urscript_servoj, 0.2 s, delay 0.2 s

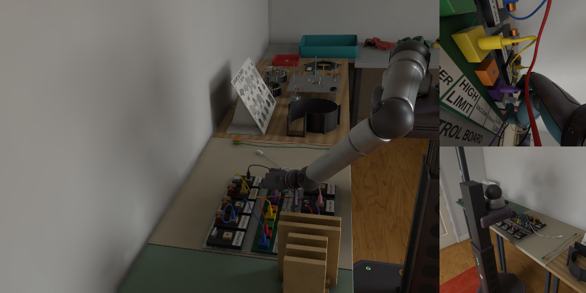R joints -78 99 -39 96 -45 21 106, 463 83 41, 7 -72 -69, 99 0 11, 15, tips 18 26 107, 17 68 107, 6 44 74, -10 40 64, -22 39 57. Torso joints 863. Base. Camera 279 1360 885, 25 -85 -46, -97 -25 -6
servoj([-1.3545, 1.7197, -0.6816, 1.6689, -0.7849, 0.3610, 1.8550])
rq_move(216)
set_thumb([0.018, 0.026, 0.107])
set_index([0.017, 0.068, 0.107])
set_middle([0.006, 0.044, 0.074])
set_ring([-0.010, 0.040, 0.064])
set_little([-0.022, 0.039, 0.057])
set_torso([0.863])
set_base([0.000, 0.000, 0.0000])

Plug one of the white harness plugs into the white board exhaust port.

servoj([-1.3532, 1.6540, -0.6803, 1.7023, -0.7855, 0.3806, 1.8176])
rq_move(219)
set_thumb([0.018, 0.027, 0.106])
set_index([0.018, 0.067, 0.108])
set_middle([0.007, 0.044, 0.075])
set_ring([-0.010, 0.040, 0.068])
set_little([-0.021, 0.040, 0.059])
